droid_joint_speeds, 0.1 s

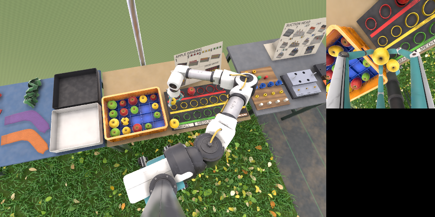R joints 76 63 -98 105 -102 72 32, 436 -274 176, 0 0 -100, -98 -22 0, 47, tips 0 -30 198, 26 16 199, -25 15 199. Torso joints 494. Base. Camera 28 -32 1253, 33 -14 -93, -39 -92 0

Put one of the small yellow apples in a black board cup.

[0.00, 0.39, -0.12, -0.18, 0.10, -0.21, -0.56, 0.82, 0.000, 0.000, 0.000, 0.000, 0.000, 0.000, 0.000, 0.000, 0.000, 0.003, 0.000, 0.000, 0.00]
